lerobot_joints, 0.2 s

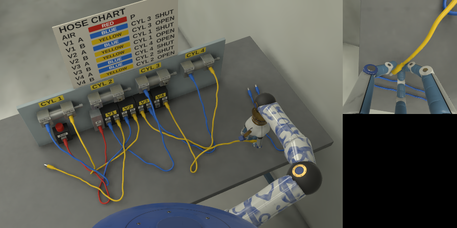R joints -84 -62 -104 95 -62 75 4, 370 -382 52, 0 0 -100, 98 -22 0, 8, tips 0 -16 146, 7 7 144, -6 7 143. Torso joints 508. Base. Camera -221 230 1387, 52 -23 -82, -42 -91 -1
{"j1.pos": -83.5, "j2.pos": -61.8, "j3.pos": -104.1, "j4.pos": 95.1, "j5.pos": -62.0, "j6.pos": 75.1, "j7.pos": 3.9, "grip.pos": 6, "thumb_x.pos": 0.0, "thumb_y.pos": -15.8, "thumb_z.pos": 145.9, "index_x.pos": 7.5, "index_y.pos": 7.3, "index_z.pos": 143.8, "middle_x.pos": -5.9, "middle_y.pos": 7.4, "middle_z.pos": 142.8, "t1.pos": 508.0, "forward.pos": 0.0, "left.pos": 0.0, "turn_left.pos": 0.0}

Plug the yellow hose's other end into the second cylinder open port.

{"j1.pos": -83.5, "j2.pos": -61.3, "j3.pos": -103.5, "j4.pos": 95.0, "j5.pos": -61.5, "j6.pos": 75.7, "j7.pos": 3.5, "grip.pos": 0, "thumb_x.pos": 0.0, "thumb_y.pos": 0.7, "thumb_z.pos": 137.5, "index_x.pos": -6.7, "index_y.pos": -3.7, "index_z.pos": 133.6, "middle_x.pos": 5.5, "middle_y.pos": -3.5, "middle_z.pos": 134.4, "t1.pos": 508.1, "forward.pos": 0.0, "left.pos": 0.0, "turn_left.pos": 0.0}
